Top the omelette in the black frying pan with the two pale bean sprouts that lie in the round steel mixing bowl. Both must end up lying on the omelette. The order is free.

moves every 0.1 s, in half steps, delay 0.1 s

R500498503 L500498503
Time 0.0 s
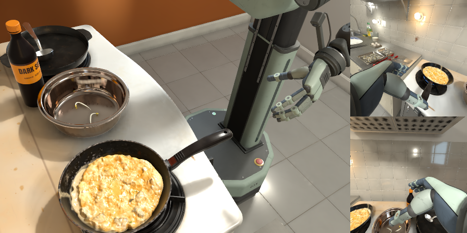C546 R477577459496558418405473485081t513490603i518589604m503590605r489590602e491537565 L562610377419558508507496600081t513510603i518411604m503411605r489410602e598526421

Lm500501500
Li498500500m500516499r500509501
Li496500500m500537488r500536496
Li496500500m501547468r502554473
Li497500500m502535463r502544457
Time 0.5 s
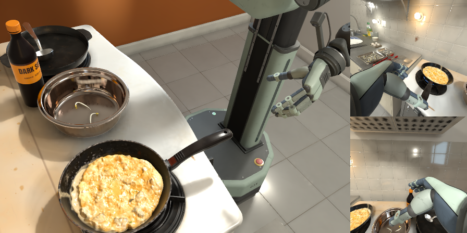C546 R477577459496558418405473485081t513490603i518589604m503590605r489590602e491537565 L562610377419558508507496600068t513510603i514411604m504448592r489447596e598526421

Lr502520462
hold
Lm500501494r500501494
Lm500500496r500499496
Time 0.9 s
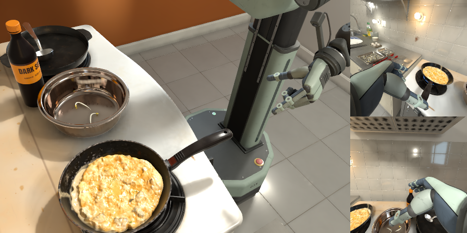C546 R477577459496558418405473485081t513490603i518589604m503590605r489590602e491537565 L562610377419558508507496600061t513511603i513411604m505464566r491467559e598526421

Le509498501
Le525496506
R503500502 Le533494509
L497502505t500498501i500502501
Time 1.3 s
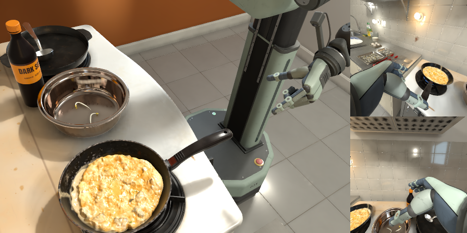C546 R477577459496558418405473485081t513490603i518589604m503590605r489590602e491537565 L562610377419558508507496600061t513511603i513411604m505464563r491466556e603525422

L476512513498502496500t500494501i500505501e470506494
L453524521497504493500t500492501i500508500e430514485
L433532529496506492500t500490496i500510495e419518487
L423538534497506490500t500491494i500510490e419518494
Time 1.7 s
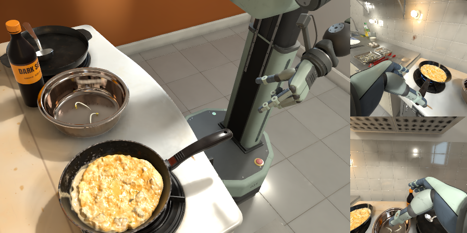C546 R477577459496558418405473485081t513490603i518589604m503590605r489590602e491537564 L553616381422561510510497599049t512504604i513422605m505464563r491466556e592527420

L419540536497506490500i500509487e409518507
L416538539497506490500i500508491e395520524
L415536541495506489500t496505494i500509495e393518544
L412534541495506489500t499504491i501510499
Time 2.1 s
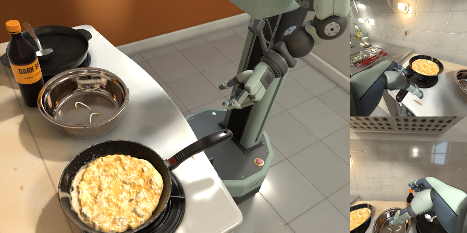C546 R477577459496558418405473485081t513490603i518589604m503590605r489590602e492537564 L534625389427568512515499599032t514493604i513434592m505464563r491466556e570531425

L411530540495508489500t499500488i501510500
L408526540495510487500t500495491i501505500e403522613
L408520540494510484500t501492494i501505500e443510602
L406514539494512481500t501490497e472502578
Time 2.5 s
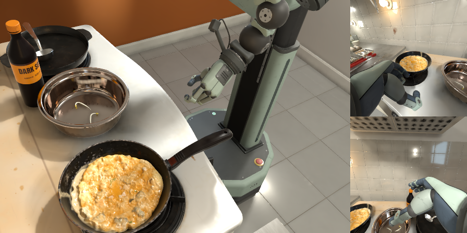C546 R476577460496558418405473486081t513490603i518589604m503590605r489590602e492537564 L513631398435575514523501597024t513490592i514443592m505464563r491466556e551535446

L408508538492512480500t501490499i500503500e489498551
L409504536491512481500t501489500e496498524
L406502536491512481500t500498499i501505498m500500499r500500499e497502505
L405504538492512480500t499504500i500501500e492510490
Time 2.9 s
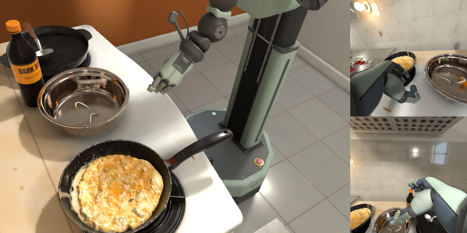C546 R477577460496558418405473485081t513490603i518589604m503590605r489590602e492537565 L491633407449585515532502595011t514479591i515446591m505464563r491466556e549535453

L408510538493512483500t500501500e485522480
L409516536493512483500t500497500e475536473
L409526536493512483500i500499500r500500501e465550470
L413534537493512483500t500496500i500500499e457564475
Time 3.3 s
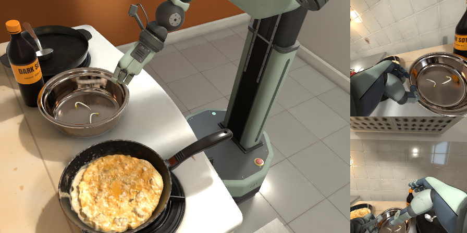C546 R477577460496558418405473486081t513490603i518589604m503590605r489590602e492537565 L471638415463592515541502591011t514478591i515446592m505464562r491466555e544542448

L420542534493512483500t501491497i502508496m500500499r500500499e453576479
L429546528493512483500t501499500i500499500m500500501r501500500e456584486
L443544521495510487500t500501500m500500501e462580498
R504498501 L462534515496508492500t500502501i499496502r500500501e471562509
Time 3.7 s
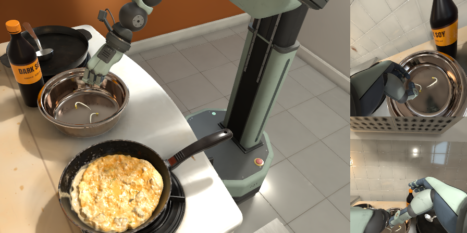C546 R477577460496558418405473486081t513490603i518589604m503590605r489590602e492537565 L455648421477596513549500587007t515475590i515447591m505464562r492466555e535559445

L484514508498504496500e484534508
hold
hold
L503498500
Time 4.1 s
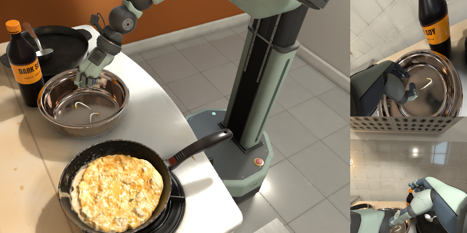C546 R477577460496558418405473485081t513490603i518589604m503590605r489590602e492537565 L453650423479597513551500586008t515475590i515446592m505464563r492466556e533563447

L498506499
L493530500e491538489
L487554501e485562490
L484570498
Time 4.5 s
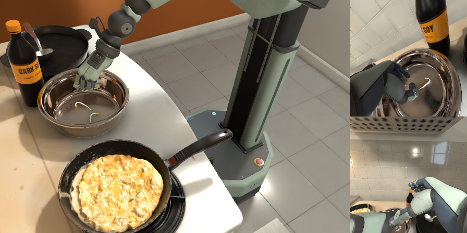C546 R477577460496558418405473486081t513490603i518589604m503590605r489590602e492537565 L451657423479597513551499586008t515475590i515446592m505464563r492466556e531570445

L482576502
L485570504
L490556503
L495542504
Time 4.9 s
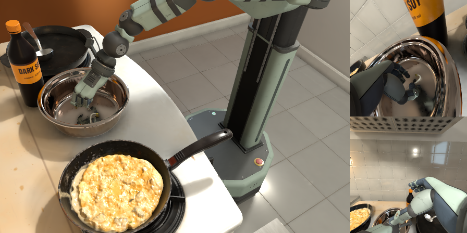C546 R477577460496558418405473486081t513490603i518589604m503590605r489590602e492537565 L447672423480597513551499586008t515475590i515446592m505464563r492466556e529587448

L499526502
L502514501
Lt500501501
Li499498501
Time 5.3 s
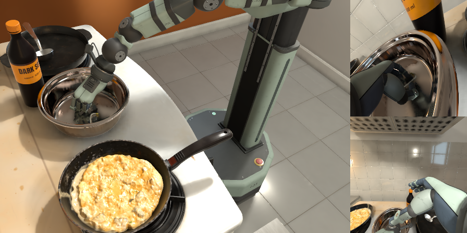C546 R477577460496557418405472485081t513490603i518589604m503590605r489590602e492537565 L446674423478597512551501586007t515475589i515447591m505464563r492466556e529591449

Lt499501502
L506510502t500499502i500501502
L506506502t500496501i500503501
L506502502i500504501
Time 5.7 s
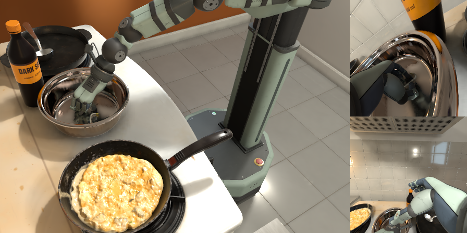C546 R477577460496558418405473485081t513490603i518589604m503590605r489590602e491537565 L446674423479597512551500586006t515474590i515448591m505464563r492466556e529591448

Li501504501
Li501504501
L505502503500500500500t500498501i501504501
Li500504500
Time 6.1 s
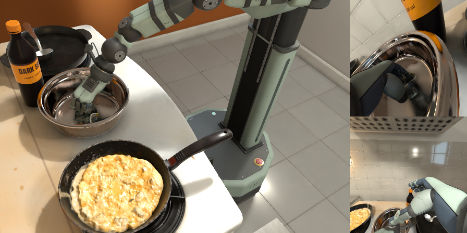C546 R477577460496558418405473486081t513490603i518589604m503590605r489590602e492537565 L446674423479597512551500586000t515471590i516453592m505464563r492466556e529590449

Lt500497500i500505500
L504504501t500497501
Lt500501500i500501500
L504502501t500498499i500502498m500500498r500500498
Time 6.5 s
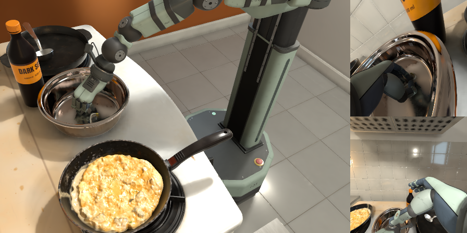C546 R477577460496557418405473486081t513490603i518589604m503590605r489590602e492537565 L446674423479597512551501586000t515469590i516456592m505464563r492466556e529590449

L504498501m500500497
L504492501t500497499i500503499r500500497
L504484501m500500497
L504478501t500498499i500502499m500500497r500500498
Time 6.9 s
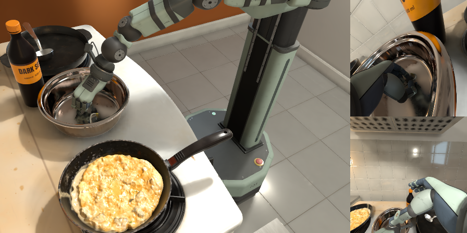C546 R476577460496558418405473485081t513490603i518589604m503590605r489590602e492537565 L446673424479597512551500586000t515469590i516456592m505464559r492466553e528589448

L506472499r500500498
L506466499
L503460500r500499499
L503460500
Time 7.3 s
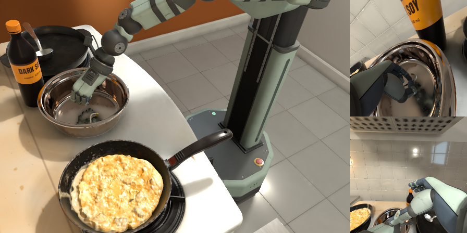C546 R477577460496558418405473485081t513490603i518589604m503590605r489590602e492537565 L446666424479597512551500586000t515469590i516456592m505464557r492466551e529582448

L506476499
hold
L503498500
hold
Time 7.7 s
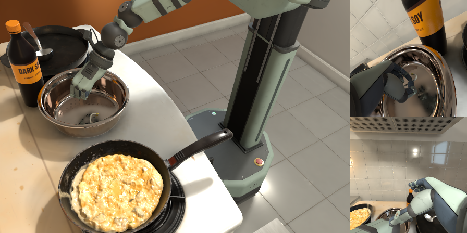C546 R477577460496558418405473485081t513490603i518589604m503590605r489590602e492537565 L446663424479597512551500586000t515469590i516456592m505464557r492465551e529579448

L504492498499500502500
L507472493494500508500
L511454488491502516500
L514446483488502524500e518450471
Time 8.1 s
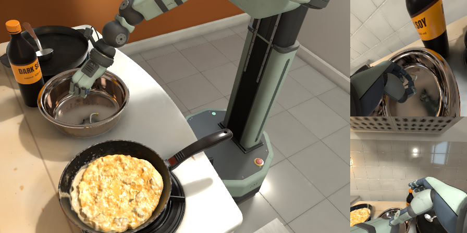C546 R477577460496558418405473485081t513490603i518589604m503590605r489590602e492537565 L446658422473596509551506586000t515469590i516456591m505464557r492465551e530573446

L519444477485502528500e521452466
L521450471484502530500
L522454462483502532500
L525462454483502532500
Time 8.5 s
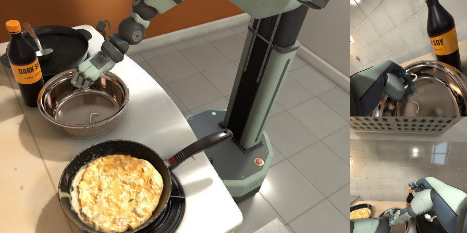C546 R477577460496558418405473485081t513490603i518589604m503590605r489590602e492537565 L450646415452588498548528583000t515469590i516456591m505464557r492465551e535563440

L531468441481500531500
L537478426483500527500
L541486414486502524500
L541494407490502518500
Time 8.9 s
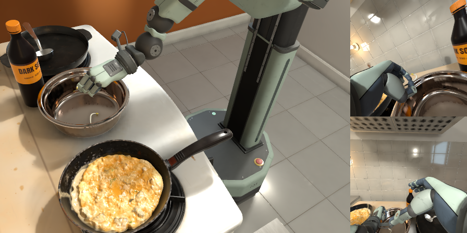C546 R477577460496558418405473485081t513490603i518589604m503590605r489590602e492537565 L456641399435575488541548577000t515469590i516456591m505464557r492465551e539561433

L542498405494502508500
L541500407498502499500
L541498404504502491500
L541496404509502484500e519500469
